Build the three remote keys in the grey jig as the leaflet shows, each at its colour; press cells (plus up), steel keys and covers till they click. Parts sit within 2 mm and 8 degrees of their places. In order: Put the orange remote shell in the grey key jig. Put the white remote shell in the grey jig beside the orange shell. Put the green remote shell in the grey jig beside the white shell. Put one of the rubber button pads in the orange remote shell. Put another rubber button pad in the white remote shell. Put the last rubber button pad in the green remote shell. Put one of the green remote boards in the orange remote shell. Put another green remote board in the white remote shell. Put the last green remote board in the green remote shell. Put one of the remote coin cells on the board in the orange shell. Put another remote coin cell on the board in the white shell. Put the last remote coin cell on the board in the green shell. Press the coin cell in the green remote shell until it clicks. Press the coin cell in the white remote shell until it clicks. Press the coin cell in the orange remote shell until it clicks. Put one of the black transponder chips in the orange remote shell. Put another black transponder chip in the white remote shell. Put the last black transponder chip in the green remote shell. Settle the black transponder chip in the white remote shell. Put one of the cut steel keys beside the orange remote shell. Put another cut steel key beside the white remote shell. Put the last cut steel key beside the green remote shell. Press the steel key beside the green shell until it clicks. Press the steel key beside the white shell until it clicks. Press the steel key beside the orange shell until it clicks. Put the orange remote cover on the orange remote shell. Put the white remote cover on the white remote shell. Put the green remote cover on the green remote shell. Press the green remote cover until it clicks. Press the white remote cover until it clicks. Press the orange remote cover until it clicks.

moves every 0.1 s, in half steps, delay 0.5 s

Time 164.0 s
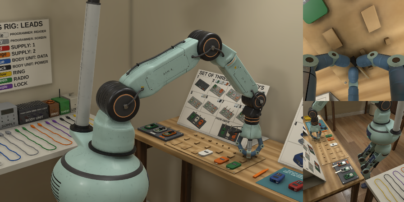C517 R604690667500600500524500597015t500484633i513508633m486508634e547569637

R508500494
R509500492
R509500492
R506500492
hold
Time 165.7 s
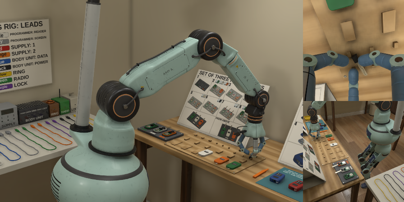C517 R606688665500600500493500600019t500483633i515509633m485509633e548568635

hold
hold
R502506499500514500500
R503508497500524500500
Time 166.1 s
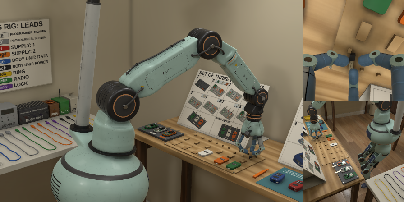C517 R605687666500600500444500583019t500483633i515509633m485509633e547567635

R504510499500528500500
R504510499500526500500
R502512499500516500500
R502512499500506500500
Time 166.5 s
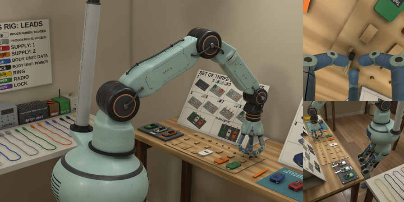C517 R605687666500600500428500569019t500483633i515509633m485509633e547566636

R500510500
R500506500
R500504500
hold
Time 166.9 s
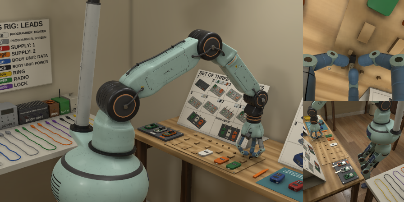C517 R605689666500600500443500582019t500483633i515509633m485509633e547568636

hold
hold
Rt500505500i495497499m504497500
hold
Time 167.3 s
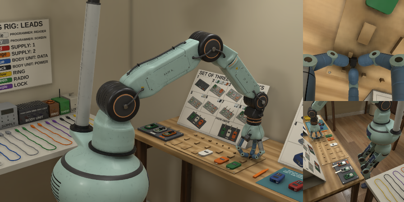C517 R605691665500600500445500583019t500483633i515509633m485509633e548570636

Rt500505500m504497500
Rt500504500i496498500m505498500
Rt500501499i498499499m502499499
Rt500502498i496498497m504498497
R500498500t500502497m504497496
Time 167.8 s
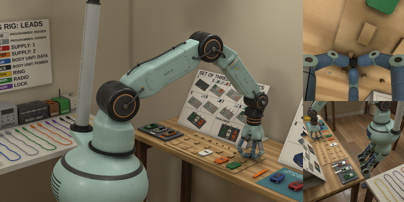C517 R606691665500600500445500583017t500483633i515508633m485509633e548570636

R500488500
R488480510500502500500
R466474528m503498497
R443474547500504500500
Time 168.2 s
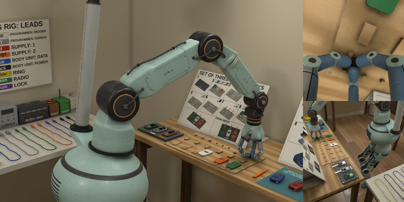C517 R606691665500600500445500583011t500487634i512507634m488507634e548570636

R423478564
R414484574501504502500
R411488577501506502500
R409492575501506502500
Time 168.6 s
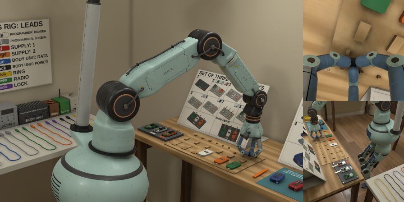C517 R604689666500600500445500584011t500487633i512506633m488507633e547568636

R411492574500506500500
R411494574500506500500
R412494576501506502500
R411496574501508502500
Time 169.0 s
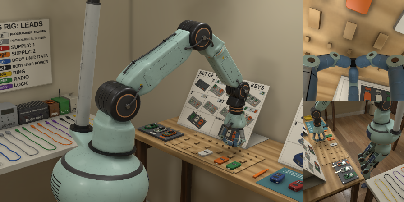C517 R589684679500600500448500585011t500487632i512506633m488507633e539561642

R411498574501508502500
R409498575500506503500
R411498577500506503500
R411500577501508502500
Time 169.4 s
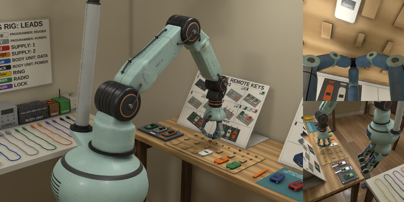C517 R568682698501600500452501588011t500487632i512506633m488507633e529557651

R411502574500508500500
R409500575500506500500
R409502575501506502500
R411504574503506500500
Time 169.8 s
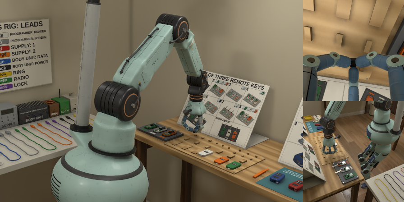C517 R548682714500600499457500590011t500487632i512506633m488507633e519557660

R411506574501504502500
R418508571501504502500t500502499m503497498
R428512560501504502500
R449514542501504502500
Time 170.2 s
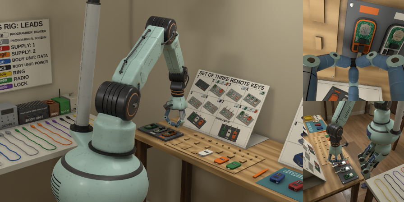C517 R529682731500600499462501592011t500487632i512506633m488507633e509561669

R474514522
R491512508502502499500
hold
hold
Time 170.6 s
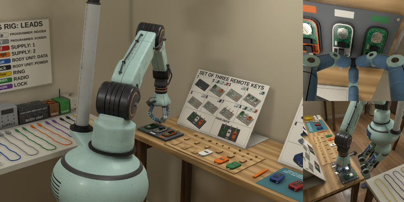C517 R512683745500600499465501594011t500487632i512506633m488507633e499568677

hold
R502506499
R502510499
R500512500
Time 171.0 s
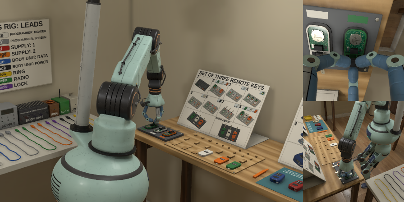C517 R505686751500600500467500595011t500486633i511506633m488507633e494573681

R500510500
R500506500
hold
hold
Rt500501499i498499499m501498499
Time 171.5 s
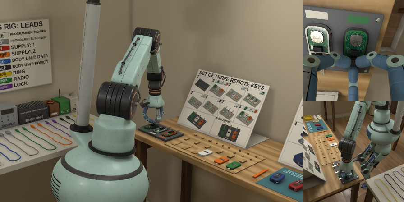C517 R505687751500600500467500595011t500486633i511506633m488507633e495573681

Rt500500499i499500500m500500501
Rt500498500i502501500m498501500
Rt500497500i503502500m497502500
hold
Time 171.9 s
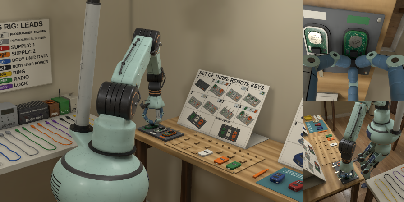C517 R505688751500600500467500595011t500486633i511506632m488506633e495574682

hold
R500496500
R500488500
R513476500500502500500
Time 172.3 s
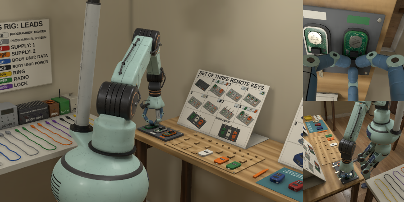C517 R505688751500600500467500595011t500486632i512506633m488506633e495574682

R531460500500506500500
R552458501498508501500
R567468502500510500500
R561486501500510500500
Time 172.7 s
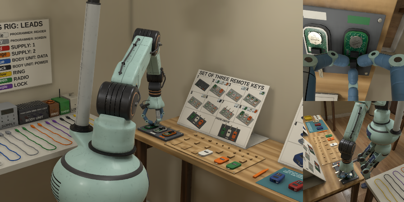C517 R505688751500600500467500595017t500483633i514508633m485508632e495574682

R541500500500510500500
R523506499500508500500
hold
hold
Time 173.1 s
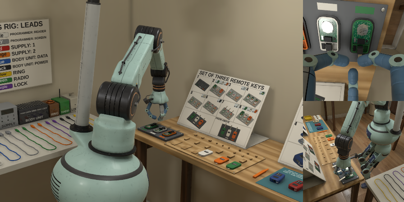C517 R510682751500600500470500595018t500483633i514508633m485508632e497571679

hold
R482502500
R462504501
R450506500
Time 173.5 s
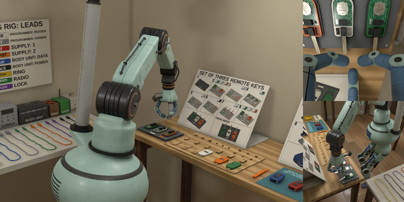C517 R521680751500600500478500597018t500483633i514508633m485508633e502573679

R448510499
R450518500
R456524500
R470522499
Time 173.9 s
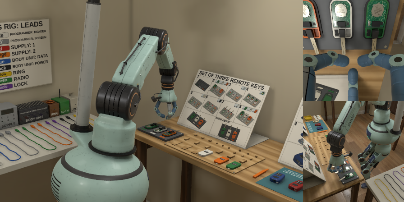C517 R519680751500600500478500598018t500483633i514508633m485508633e501572679

R486520499
R497516500
R500514500
R500512500
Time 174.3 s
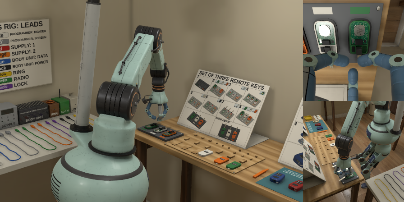C517 R508683751500600500478500598018t500483633i514508633m485508633e496571680

R500508500
hold
hold
Rt500506500i495498500m505498500
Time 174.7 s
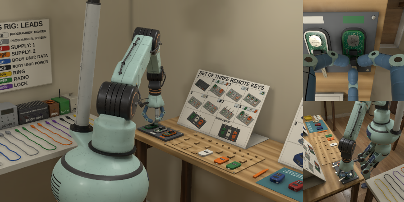C517 R505687751500600500478500598018t500483633i514508633m485508633e495573681

hold
hold
Rt500505500i495497500m505498500
Rt500500499i500499499m504498500
Rm504497500
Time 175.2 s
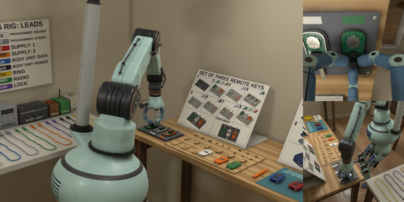C517 R505688751500600500478500598017t500483633i514508633m485508633e495574682

Rm504497500
Rt500501499i498499499m500500499
R500502500t500503499i497498498m500500499
hold
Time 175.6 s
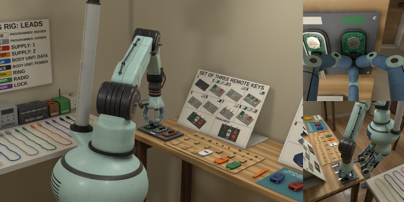C517 R505688751500600500478500598008t500488634i511507634m491506633e495574682

Rt500502499
Ri497498499
hold
Ri498499499
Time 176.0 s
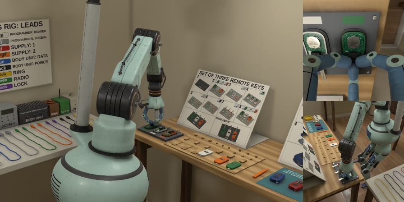C517 R505688751500600500478500598006t500488633i511506633m494503632e495574682

Rt500501500i499500499
Rt500499500i501501500m499501500
Rt500496500i503502500m497502500
Rt500494500i505503500m495503500
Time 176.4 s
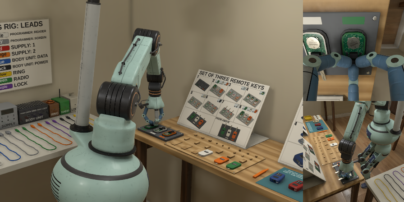C517 R505688751500600500478500598005t500488633i511506633m494504632e495574682

Rt500496500i503502500m493504501
hold
hold
R500498500
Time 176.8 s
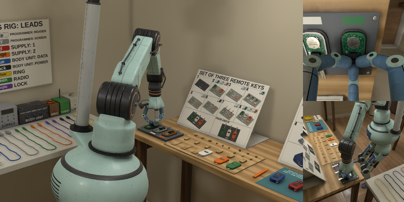C517 R505688751500600500478500598006t500488633i511507633m493504632e495574682

R500492500
R504482499
R523468499
R543458501
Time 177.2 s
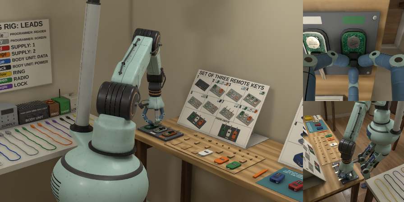C517 R505689751500600500478500598017t500483633i515509633m487508632e495574682

R561462501
R565476500
R551494502
R533504502
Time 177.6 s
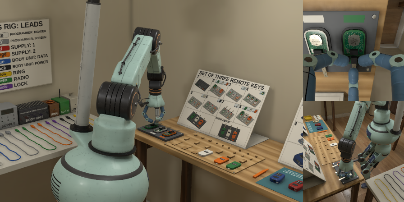C517 R506686751500600500478500598018t500483633i515509633m486508633e495573681

R514506501
hold
hold
R480502498t500506500i495497500m504498500
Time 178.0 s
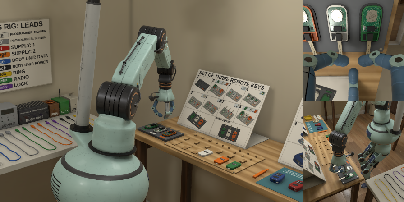C517 R519679751500600500478500598018t500483633i515509633m486508633e500571679

R457504499
R435512500t500506499i495497499m504497500
R426522499t500505500i495497499m504497500
R445528499t500505500i495497500m504497500
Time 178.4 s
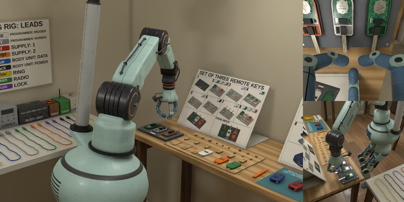C517 R521680751500600500478500598018t500483633i515509633m486508633e502573679

R472530500t500504500i496497500m505498500
R490526500t500505500i496497500m505498500
R497522500t500502499i498498498m503499498
R499524498t500504498i496497497m504498497
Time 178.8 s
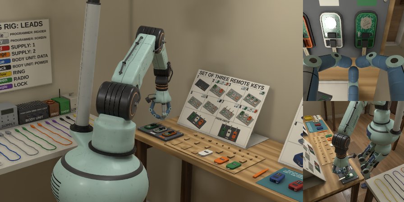C517 R511682751500600500478500598007t500489633i510506633m490506633e498572679

R502524499i495497496m504497496
R502524499t500510494i488493491m512493491
R500518500t500515490i481488484m519489484
R500502500t500518487i478486479m522487479
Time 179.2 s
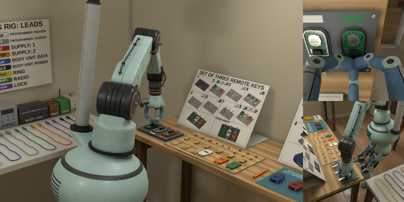C517 R505687751500600500478500598000t500493634i507504634m493504634e495574681

R503484495t500516488i479487481m520488481
R524478475
R544480456m520488480
R550494448i480487480
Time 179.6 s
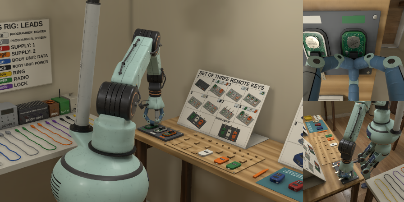C517 R505689751500600501478500598000t500494632i507505632m493504632e495575682

R543506454
R524514472
R508518491
R500524500t500514488i481488482m519489482
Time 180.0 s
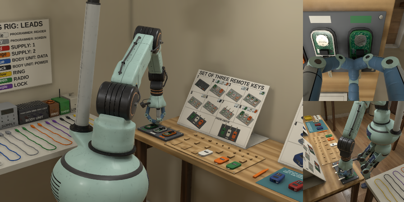C517 R509686748500600500478500598000t500495632i505504632m494504632e496572680

R501524502t500510492i486492488m514492488
R500522500t500514488i481488481m519489481
R500518500t500515487i480488480m520489480
R500500500t500516488m520488481
